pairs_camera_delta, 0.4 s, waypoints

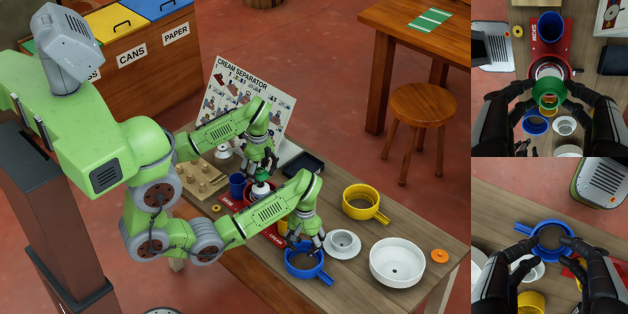R 202 261 1639, 7 73 68, -90 -24 35, 30, tips 19 -23 146, 18 23 147, -18 23 147, -18 -23 146. L 78 55 1780, 7 74 67, 74 -49 46, 44, tips 19 30 146, 18 -30 146, -18 -29 146, -18 29 146. Base. Camera 2174, -7 -73 -68

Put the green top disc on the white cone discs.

R: position x=+0 y=+0 z=+0 grip=-1 thumb thumb_x=+0 thumb_y=+0 thumb_z=+0 index index_x=+0 index_y=+0 index_z=+0 middle middle_x=+0 middle_y=-1 middle_z=-1 ring ring_x=+0 ring_y=+0 ring_z=+0 | L: position x=+3 y=+26 z=+24 rotation rx=+0.4 ry=-0.1 rz=+0.0 grip=-14 thumb thumb_x=+0 thumb_y=-11 thumb_z=-3 index index_x=+0 index_y=+16 index_z=-4 middle middle_x=+0 middle_y=+15 middle_z=-4 ring ring_x=+0 ring_y=-15 ring_z=-4 | base forward=+0 left=+0 turn_left=+0.0
